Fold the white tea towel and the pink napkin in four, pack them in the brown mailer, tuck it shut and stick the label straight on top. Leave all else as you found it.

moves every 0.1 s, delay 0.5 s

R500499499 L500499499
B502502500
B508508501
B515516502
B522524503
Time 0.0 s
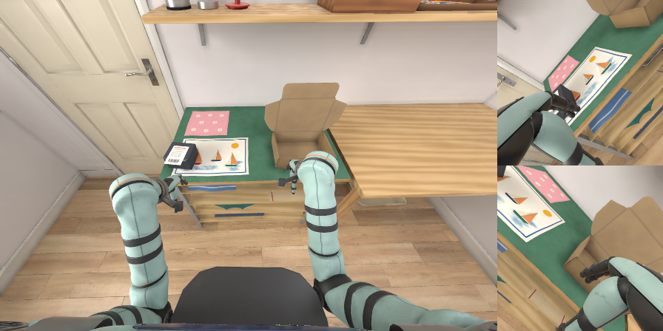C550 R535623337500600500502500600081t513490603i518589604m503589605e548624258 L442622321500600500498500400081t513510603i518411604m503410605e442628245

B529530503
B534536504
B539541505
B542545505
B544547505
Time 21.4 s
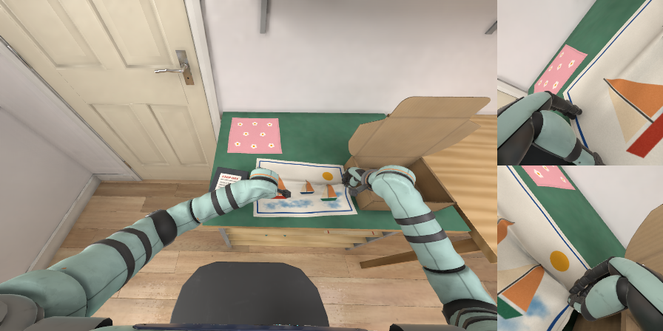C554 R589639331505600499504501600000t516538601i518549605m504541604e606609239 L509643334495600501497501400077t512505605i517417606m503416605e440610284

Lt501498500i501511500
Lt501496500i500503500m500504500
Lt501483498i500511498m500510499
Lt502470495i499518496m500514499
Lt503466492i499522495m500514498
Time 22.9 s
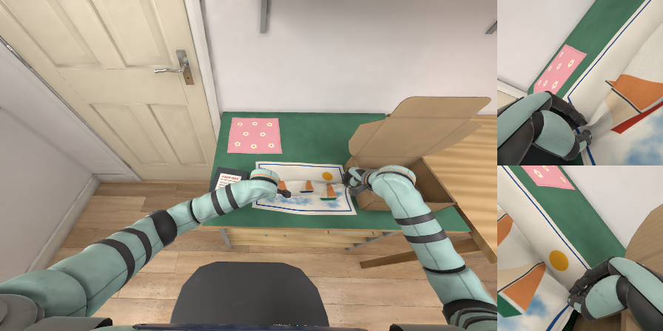C554 R589639331505600499504501600000t516538601i518549605m504541604e606609238 L509643334495600501497501400001t514463600i517452603m503449602e440610283

Lt503489495i503514495
Lt502489496i502513495
hold
Lt500489496i499512495
Li498512496
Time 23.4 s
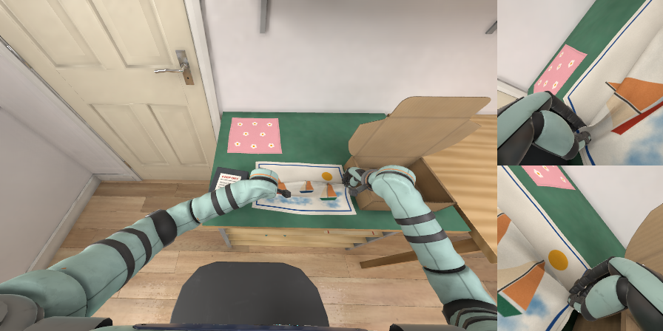C554 R589639331505600499504501600000t516538601i518549605m504541604e606609238 L508643334495600501497501400000t512464601i514452604m503452602e440610283

Li498511496m500502500
Lt500490496
Lt500489496i499511495
Lm500503499
hold
hold
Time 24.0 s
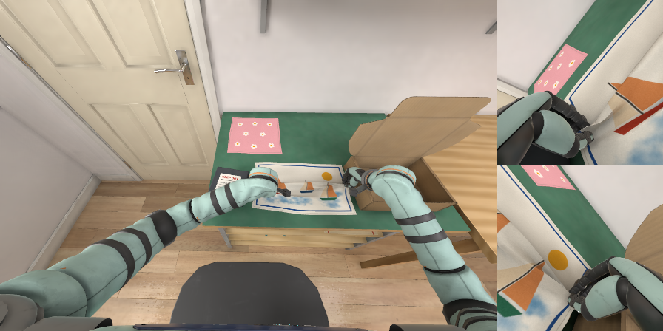C554 R589639331505600499504501600000t516538601i518549605m504541604e606609238 L508642334495600500497500400000t515465602i518454605m504453603e440610283

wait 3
R498485500 L498481500500500499500
R498472500500501501500 L498464503500501499500
R496466500501503501500 L498458509500502499500e504490512
R494464501501504501500 L497459515500504498500e495478526
R492464501500507501500 L495461522500507498500e487469532
R490466502500510502500 L493464527500510498500e486470528
R486468505500511502500 L489468529500512498500
R482472508500511502500 L484472530500511498500
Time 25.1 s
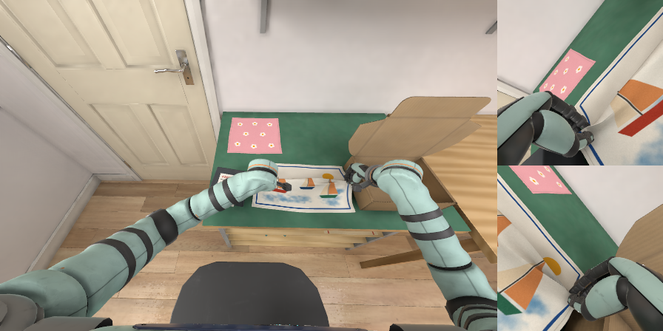C554 R589631331504600499505500600000t516538601i518549605m504541604e607608240 L508632335496600500496500400000t515465603i518454605m504453604e441610284

R476478514500507501500 L477478531500506499500
R470485520 L472485531500502499500
R467491524 L468492529
R465496526 L465496527
R465497527 L464497525
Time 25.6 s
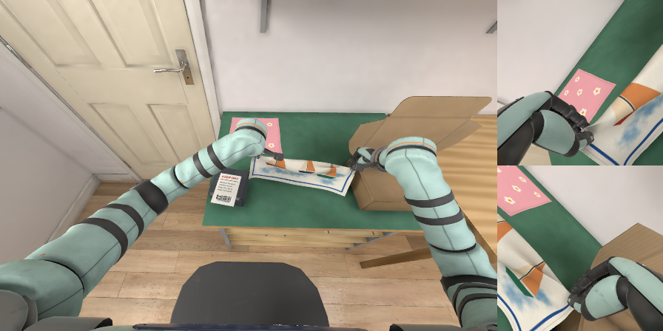C554 R583613333501600500521500598000t516538601i518549605m504541604e609604250 L504613349499600500479500402000t515465603i518454605m504453604e436596297

R465497528501498500500 L464498523501499500500
R466498530501497500500 L464499520501497500500
R468499531501495501500 L466499517500495500500
R470500532501492501500 L468500513500492500500
R472500533501491500500 L469500511500491500500
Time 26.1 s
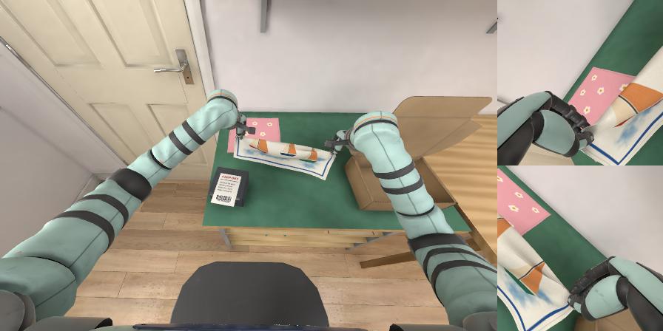C554 R567608346501600499525500597000t516538601i518549605m504541604e600602270 L488608365500600500475500403000t515465603i518454605m504453604e426589301

R473500533501491500500 L470500509500491500500
R474500532501491501500 L471500508501491501500
R480500525501492501500 L477500505501493501500
R486500517501494501500 L484499503500495500500
R493499509 L492498501500497500500
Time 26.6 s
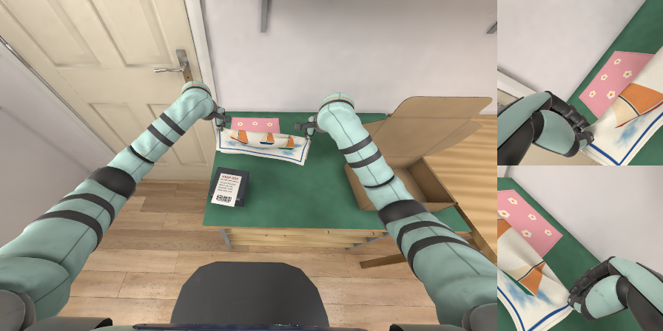C554 R549608364501600499516501599000t516538601i518549605m504541604e587597285 L470608376501600500484500401000t515465603i518454605m504453604e418586300

hold
hold
R501499498501500500500
hold
hold
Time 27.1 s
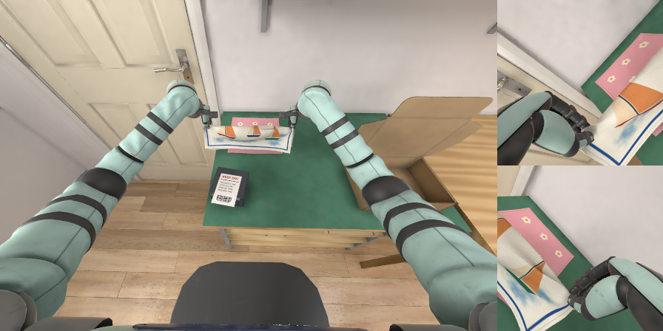C554 R538609378500600499503501600000t516538601i518549605m504541604e577590296 L458609379501600500497500400000t515465603i518454605m504453604e413585299

hold
R501499499
R502499498 L501498498
R502498498
R501498499
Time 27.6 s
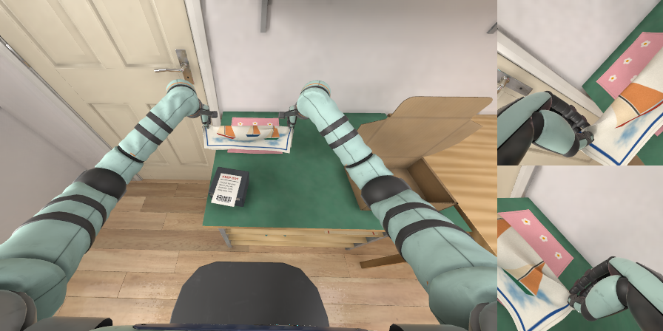C554 R538609378500600500503500600000t516538601i518549605m504541604e577590296 L457609380500600500498500400000t515465603i518454605m504453604e413585299

hold
hold
hold
hold
hold
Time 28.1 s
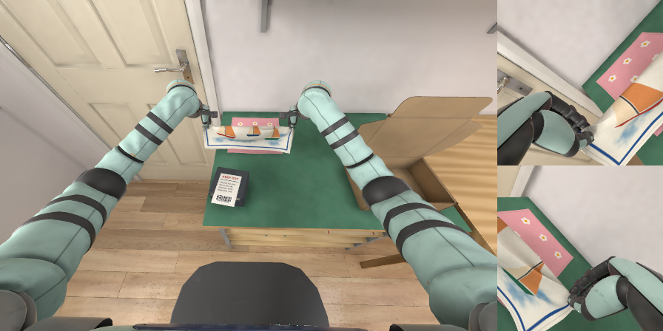C554 R539609378500600500503500600000t516538601i518549605m504541604e577590296 L457609379500600500498500400000t515465603i518454605m504453604e413585299

R499512494 L500513495501500500500
R498526488502499500500 L500527490502500500500
R498530481504499500500 L501530483504500500500
R499528475505500500500 L500528476505500500500
R500525471506500500500 L499526471506500500500
R500524470506500500500 L499525470506500500500e485519474
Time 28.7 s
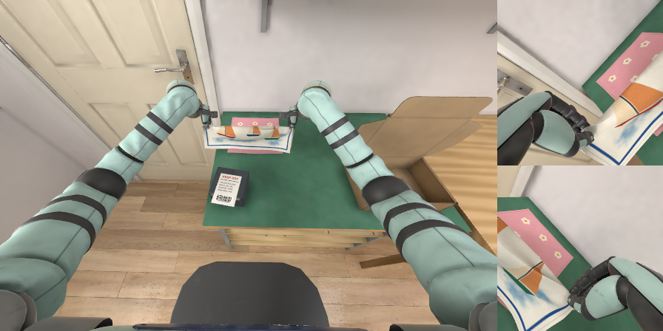C554 R539610378500600500503500600000t516538601i518549605m504541604e577590296 L458610379500600500498500400000t515465603i518454605m504453604e413585299

R499524470505500500500 L500524470505500500500
R499524470505500500500 L500524470505500500500
R500524469505500500500 L499523469505500500500
R499522470505500500500 L499521470505500500500
R500516474 L500516474
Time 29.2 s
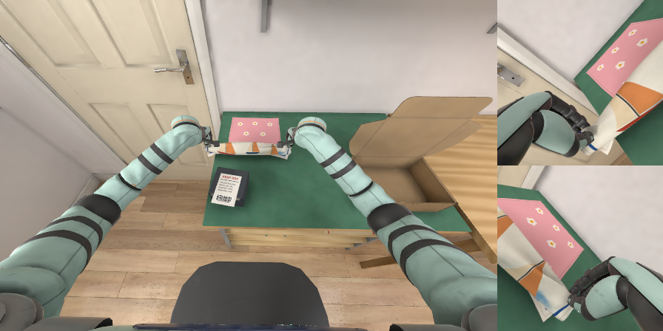C554 R538626366500600509502491600000t516538601i518549605m504541604e582602284 L457626368500600509498509400000t515465603i518454605m504453604e408597288

R500510480501500500500e506505485 L500510480501500500500
R500505489 L500505489
L500501496
hold
hold
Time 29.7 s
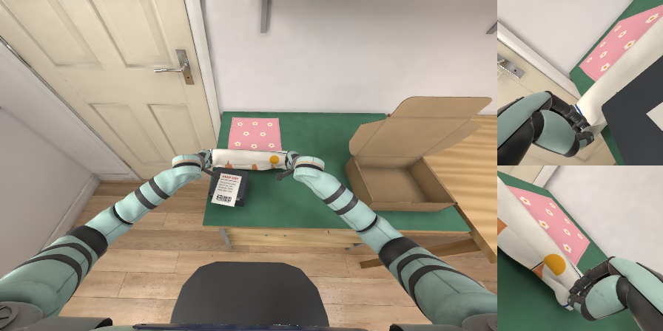C554 R537639351500598519502481598000t516538601i518548605m504541604e587612267 L457639353500598519498519402000t515465603i518454605m504453604e401607273

R500498499
hold
hold
Rt499506497m500498499 Lt500490496i499511496m500501499
R500498499t498498501i499498499m500506501 L500498499t499503502i499498501m499491502
R500496499t497483503i499511500m499516502 L500496499t498525504i500475503m499474503
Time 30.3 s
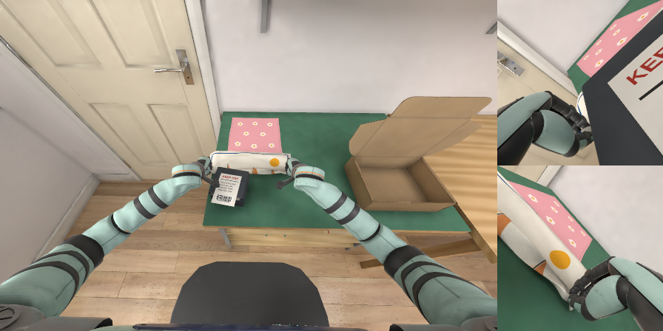C554 R538641347500598519502481598000t515538602i518549605m504541604e589614263 L457641349500598519498519402000t515465603i518454605m504453604e400609268

R501493499t497473503i499519500m500525502 L498492500t498540501i500463500m499464501
R503484499498500500500t498475502i500519501m500521501 L491482503i500468499e492491505
R505475500496500500500i500511500m500514500 L484473505499499499500t500522498i499480497m500483498e487486507
R506471500495500500500t500494500 L487480505495496495500
R507472500496500499500 L492492504492492491500
R506477500497500499500 L495497503490490489500
R504484499497500500500 L496498503489490488500
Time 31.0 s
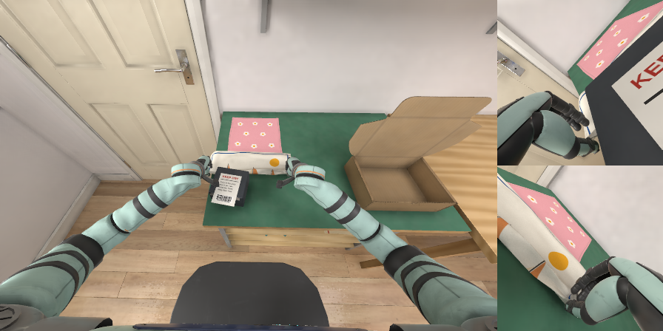C554 R538640347500598519502481598018t513525604i518557605m503555606e589613263 L457640349500598519498519402040t513485607i518434608m503431607e400608268

R502491499 L495498504489490488500
L494498504490490489500
L494499504490491489500
L494499504490491488500
L494500504490490489500
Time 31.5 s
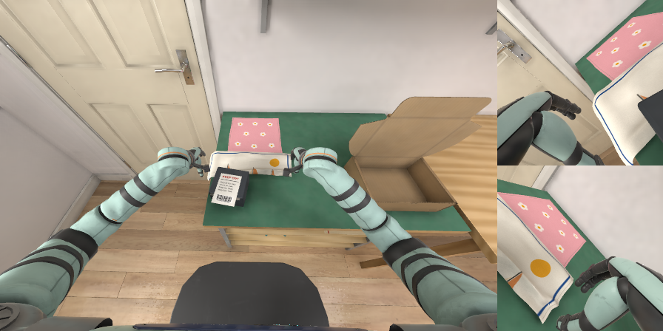C554 R541627347501599512502488599045t512511605i518568605m503568606e589611268 L451633351511599509509508401080t513507604i517414605m503414605e397605271

L494500504489490489500
L494500504489490489500
L494500504490490489500
L494501504490491489500
L494501504490491489500
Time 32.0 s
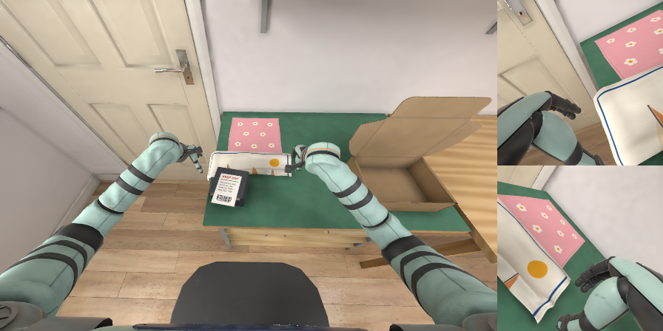C554 R541625347501599510502490599045t512511605i518568605m503568606e589610269 L449633354533594493526484405080t513506604i517414605m503414605e399604274

L494501504490490489500
L494501504490490488500
L495502503489490488500
L496502502489491489500
L496502502490491489500
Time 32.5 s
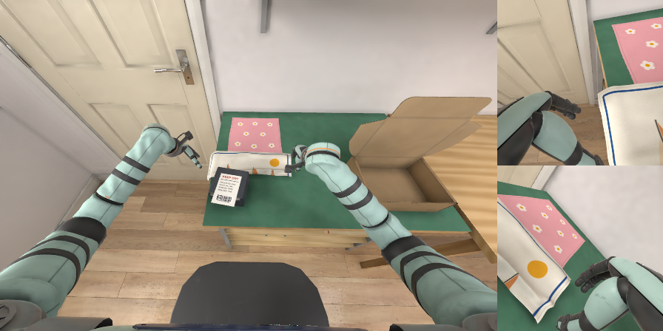C554 R541625347501599510502490599045t512511605i518568605m503568606e589610269 L446634356554582482537458417080t513506604i517414605m503414605e400603277

L496502502490490489500
L496503502490490489500
L497503502490490489500
L497504502490490489500
L497506502490491489500
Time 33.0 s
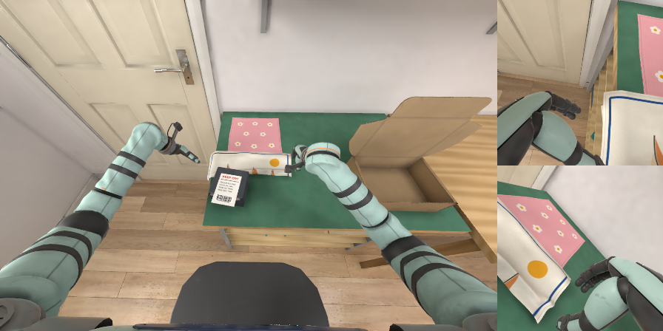C554 R541625347501599510502490599045t512511605i518568605m503568606e589610269 L444635358575563479538434436080t513506604i517414605m503414605e401601280

L498508502490491489500
L499510501489490489500
L500511499489490489500
L501511498490490489500
L503511498490490489500
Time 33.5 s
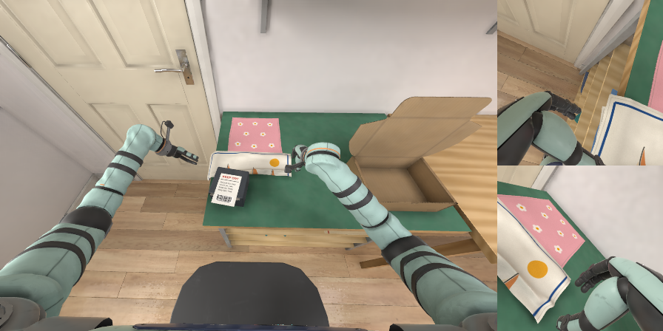C554 R541625347501599510502490599045t512511605i518568605m503568606e589610268 L442637360590541484532415458080t513506604i517414605m503414605e403600282

L503511498490491489500
L503511498490491489500
L503511498490491490500
L502506498494494494500
hold
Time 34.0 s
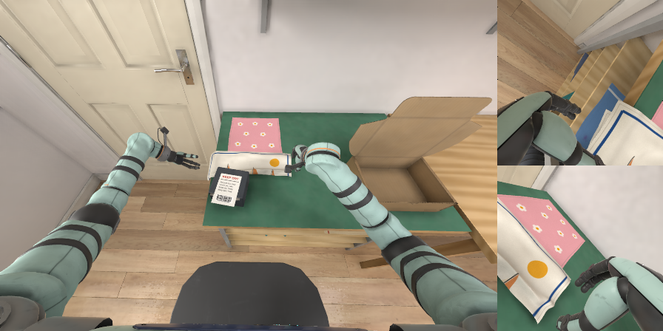C554 R541625347501599510502490599045t512511605i518568605m503568606e589610268 L442643361598518496517403481080t513506604i517414605m503414605e407601284

hold
R508484494499498500500 L513497494
R518469489498496500500e516489502 L526497491
R525463484498495500500e524485499 L527497494500500500500
R528466482498494500500e525485497 L521498499
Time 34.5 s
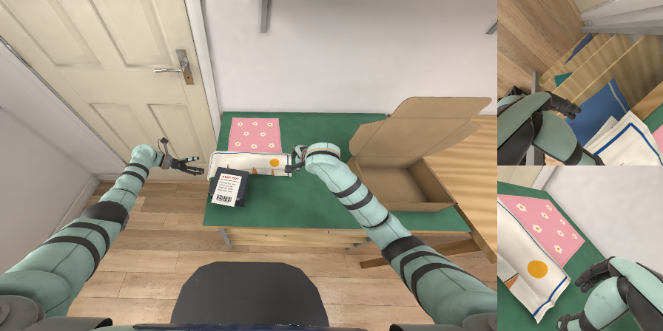C554 R541625347501599510502490599045t512511605i518568605m503568606e589610268 L443648361600500510500400500080t513506604i517414605m503414605e411601285

R519479488 L512499500
R506492496
L500498499
hold
R500498499
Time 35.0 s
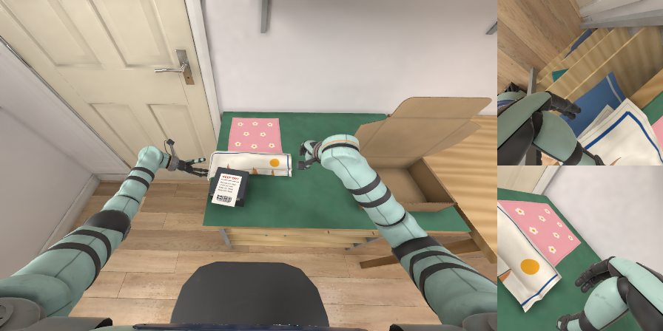C554 R548615343500600508497492600045t512511605i518568605m503569606e596607268 L452648359600500510500400500080t513506604i517414605m503414605e412606281

R504497497500499500500 Lt500497500i500501500m500503500
R519495488498495499500 L500497499t500492500i500507500m500509500
R535493479496491499500 Lt500488500i500510500m500512500
R541494475496490500500 L501496499t500489500i500511500m500512500
R538496475496491500500e524490466 L501495499t499490500i500510500m500512500
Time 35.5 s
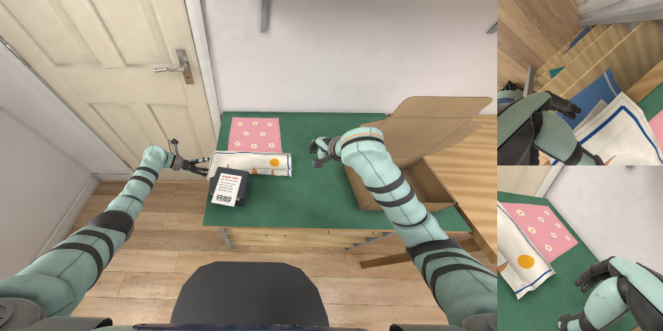C554 R552610340500600507494493600045t512511605i518568605m503569606e600604267 L455648359600500510500400500080t513506604i517414605m503414605e413606281

R529498481497493500500e515494474 L500495499t499489500i500511500m500512500
R519499488498495499500 L499496499t500489500i500510500m500512500
R510499493 L499497499t500490500i500511500m500512500
L499496500t500490500i500513500m500512500
Lt500490500i500513500m500505500
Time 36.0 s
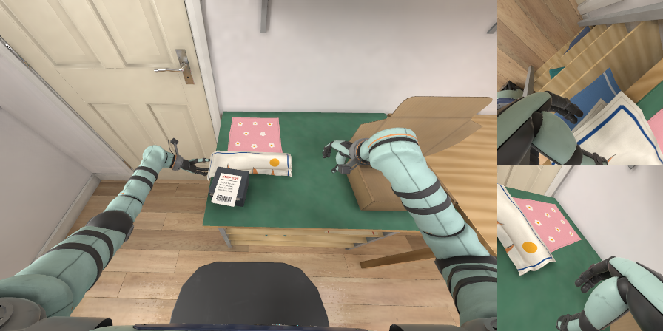C554 R565608332500600503483497599045t512511605i518568605m503569606e610599257 L455647359600500510500400500058t513496605i517424606m503426605e413606281

L500497499t500495500i500507500m500505500
Lt500495500i500504500m500503500
Lt500497499i500504499m500502500
Lm500502500
Lt500494500i501507500m500505500
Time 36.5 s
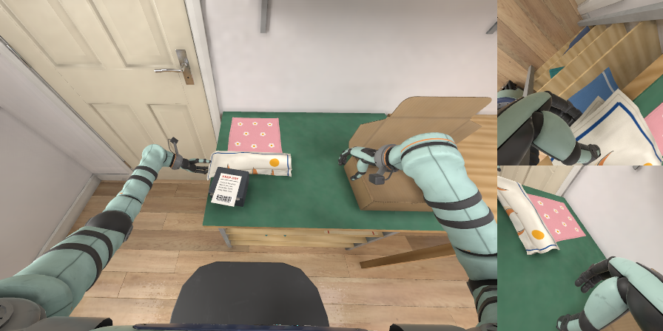C554 R574608326501600500475500597045t512511605i518568605m503569606e615597249 L455646360600500510500400500026t512481605i517441606m503444605e412606281

Lt500496500
Lt500496500i500506500m500506500
Lt500495500i500507499m500506500
Lt500495500i500506498m500506500
Lt500495500m500506500
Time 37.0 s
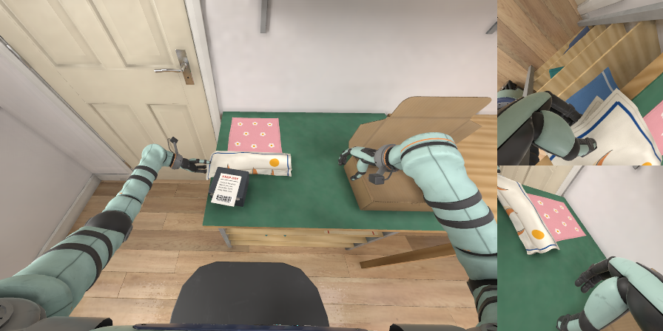C554 R574608326501600500475500597045t512511605i518568605m503569606e615597249 L455645360600500510500400500011t513473604i517451605m503448605e412606281

L500497499t500495499m500502499
Lt501486495i498509496m501504497
Lt503477491i497513494m501507496
L499497499t503472488i497516492m501508496
hold
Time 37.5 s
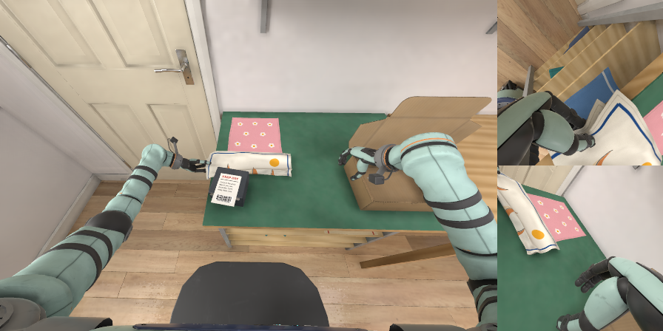C554 R574608326501600500475500597045t512511605i518568605m503569606e615597249 L455645360600500510500400500000t513469605i518458606m503457606e412606281

L500497499
Lt504474489
L501494499500501501500
L504479499500504506500
L509464499500506511500
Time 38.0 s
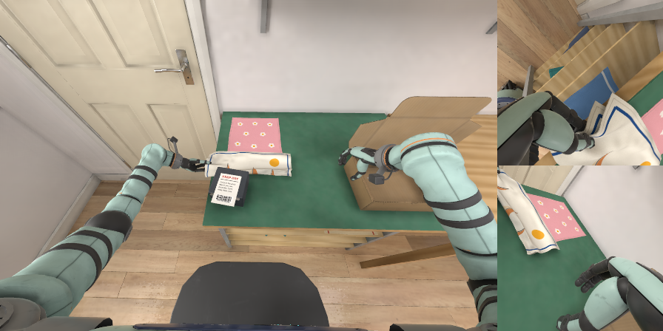C554 R574608326501600500475500597045t512511605i518568605m503569606e615597249 L455645360600500510500400500000t512469605i519460605m504460605e412606281

L512456499500508515500
L514452500500509516500
L516453500501511515500
L517457499502513513500e504473526
L519459499503514512500e509473525
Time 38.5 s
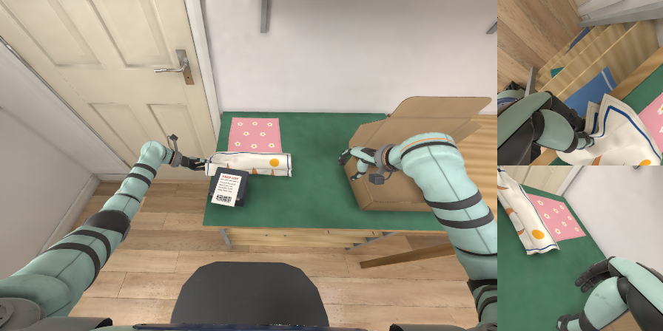C554 R574608326501600500475500597045t512511605i518568605m503569606e615597249 L455641360600504507504400500000t512468605i519459605m504459605e410605281

L520460499503514511500e511470526
L521460499503514511500e514468525
L522460498504515511500
L523460498504515510500
L523461498504515510500
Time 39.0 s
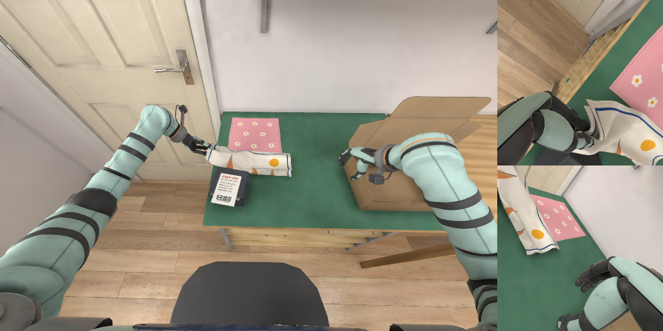C554 R574608326501600500475500597045t512511605i518568605m503569606e615597249 L463618359594532490531405495000t511468605i519460605m504459605e406593291

L523461497504515511500
L522461497504514511500e524455517
L521464497504515509500e522455512
L519467496504516506500e523463509
L517471496504517504500
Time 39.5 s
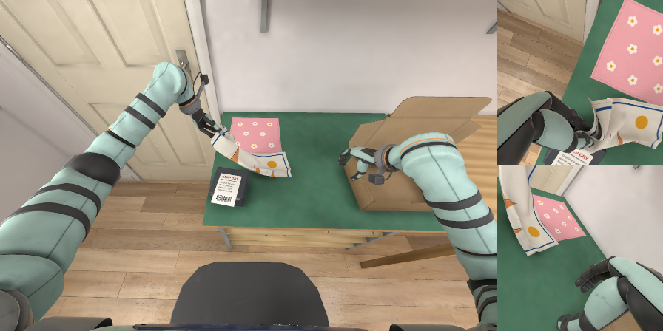C554 R574608326501600500475500597045t512511605i518568605m503569606e615597249 L475598358580552469547414478000t511468605i519460605m504459605e414575304

L515474496504517502500
L514475496505517501500e519478502
L514475495505518501500
L514475495504518502500
L515476494504518502500
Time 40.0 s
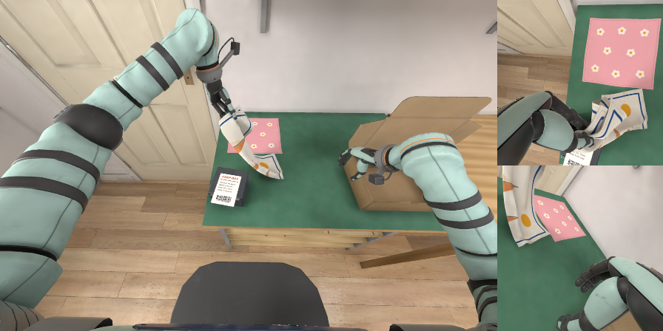C554 R574608326501600500475500597045t512511605i518568605m503569606e615597249 L486579357558567453552426457000t511468605i519460605m504459605e425552312

L515476495505518501500
L515476495504518501500
L515476494504518502500
L514476493505517502500
L513477492505517501500
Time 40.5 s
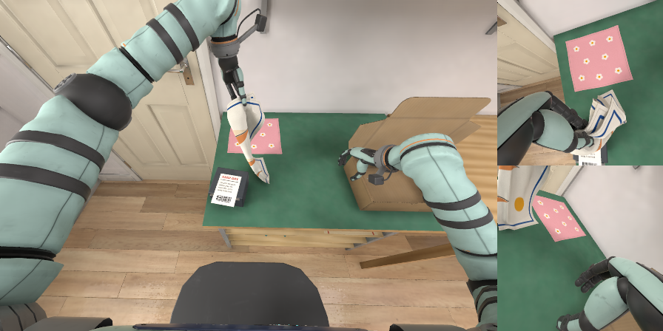C554 R574608326501600500475500597045t512511605i518568605m503569606e615597249 L494566355537573443536432436000t511468605i519460605m504459605e437541313

L512478491504518501500
L511479491504518502500e519483491
L510481490504518502500e516482492
L508483489503518500500
L506486490502518499500
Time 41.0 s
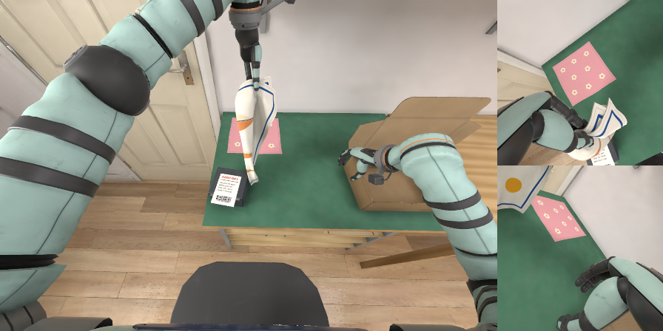C554 R574608326501600500475500597045t512511605i518568605m503569606e615597249 L502554352514579440514439422000t511467605i519460605m504459605e449531311

L504488490502518499500
L503490489502518499500
L502490488502518498500
L502490488501518498500e498496498
L502491488501518499500e498494497
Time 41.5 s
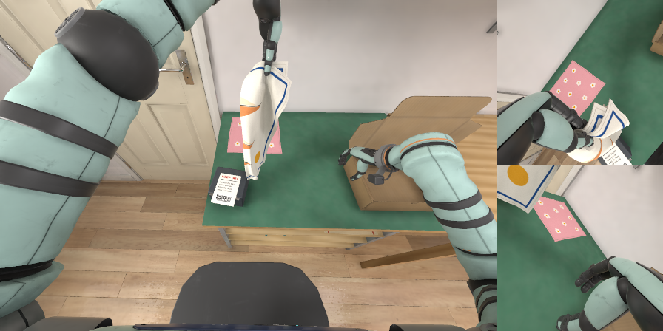C554 R574608326501600500475500597045t512511605i518568605m503569606e615597249 L508543348492583445487444418000t511467605i519460605m504459605e457523307

L501491487502518499500e497496499
L501492486502518499500e497498500
L501492486501518499500e498495499
L501492487501518499500
L501492487501518498500
